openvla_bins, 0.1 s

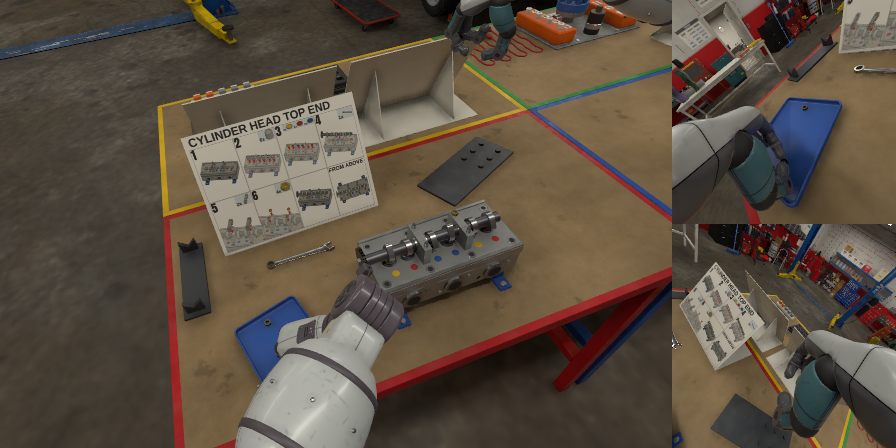R 290 -348 812, 10 67 73, -74 -45 51, 13, tips 24 35 134, 26 82 135, 9 55 92. L -48 268 762, 10 67 74, 100 -6 -8, 0, tips 24 -44 133, 27 -71 136, 9 -54 86. Base. Camera 752, -9 -67 -73

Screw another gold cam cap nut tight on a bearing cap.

128 128 128 128 128 128 29 128 128 128 128 128 128 128 128 128 131 118 123 129 134 134 0 128 128 128 128 128 128 128 128 128 128 128 128
